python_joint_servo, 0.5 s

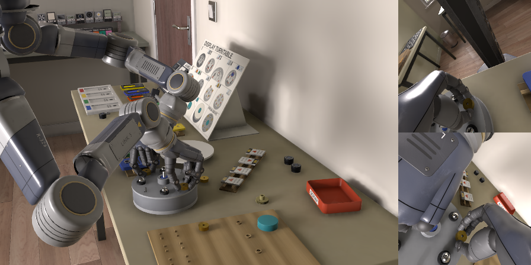R joints 41 48 -90 105 28 -69 35, 465 -46 65, 0 0 -100, 89 45 0, 15, tips 16 32 124, 24 63 125, 6 63 124, -10 42 56, -22 42 51. L joints 24 73 -97 76 112 -86 -103, 383 55 65, 0 0 -100, 89 45 0, 16, tips 15 -31 124, 24 -62 126, 6 -61 125, -10 -43 56, -22 -42 51. Torso joints 588. Base. Camera 344 -1062 596, 15 92 -36, 99 -17 -2
right.servo_j([0.721, 0.837, -1.571, 1.835, 0.492, -1.206, 0.616])
right.gripper.move(0.015)
right.move_thumb(0.016, 0.032, 0.124)
right.move_index(0.024, 0.063, 0.125)
right.move_middle(0.006, 0.063, 0.124)
right.move_ring(-0.010, 0.042, 0.056)
right.move_little(-0.022, 0.042, 0.051)
left.servo_j([0.419, 1.276, -1.700, 1.335, 1.949, -1.508, -1.797])
left.gripper.move(0.016)
left.move_thumb(0.015, -0.031, 0.124)
left.move_index(0.024, -0.062, 0.126)
left.move_middle(0.006, -0.061, 0.125)
left.move_ring(-0.010, -0.043, 0.056)
left.move_little(-0.022, -0.042, 0.051)
torso.move(0.588)
base.move(0.000, 0.000, 0.000)

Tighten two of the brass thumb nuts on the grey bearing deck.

right.servo_j([0.767, 0.988, -1.594, 1.725, 0.974, -0.993, 0.030])
right.gripper.move(0.024)
right.move_thumb(0.015, 0.028, 0.124)
right.move_index(0.024, 0.067, 0.125)
right.move_middle(0.006, 0.067, 0.124)
right.move_ring(-0.011, 0.043, 0.056)
right.move_little(-0.021, 0.041, 0.051)
left.servo_j([0.603, 1.258, -1.729, 1.504, 1.912, -1.254, -1.431])
left.gripper.move(0.025)
left.move_thumb(0.014, -0.027, 0.124)
left.move_index(0.024, -0.067, 0.126)
left.move_middle(0.006, -0.065, 0.125)
left.move_little(-0.022, -0.041, 0.051)
torso.move(0.587)
